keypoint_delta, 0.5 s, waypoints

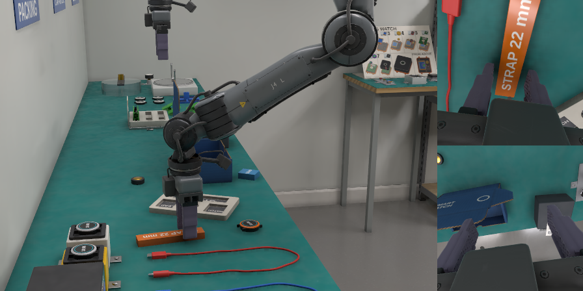R -166 204 1713, 0 100 0, -14 0 99, 94. L -71 498 1135, 0 100 0, -28 0 96, 43. Base. Camera 521, 0 27 96, 100 1 0

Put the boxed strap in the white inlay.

R500500500 L501504500504501483493501517 B500500500
